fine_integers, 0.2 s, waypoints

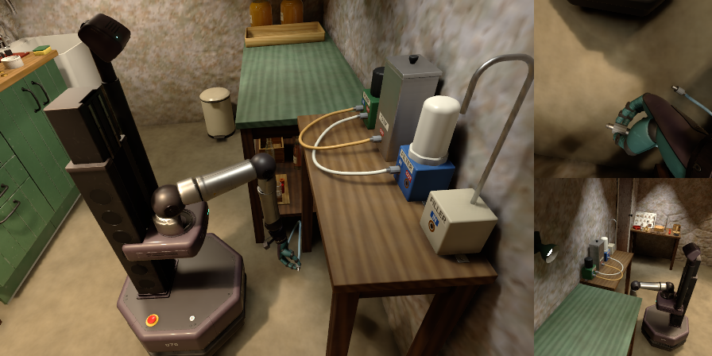R 500 89 176, 74 -47 -48, -45 18 -88, 15, tips 15 30 124, 23 59 125, 7 60 125, -9 40 58, -21 40 52. Base. Camera 434 -797 1402, -3 78 -62, 100 -2 -7
49953,8887,17552,-12327,20218,-12605,1514,1512,2958,12371,2349,5910,12488,698,6033,12503,-948,4003,5818,-2114,4006,5247,0,0,0

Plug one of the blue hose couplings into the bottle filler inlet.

48058,6065,20902,-12630,20477,-13442,34,1812,5858,11271,2057,4399,11875,590,4629,11801,-1048,4103,5718,-2098,4071,5173,-10,4,2
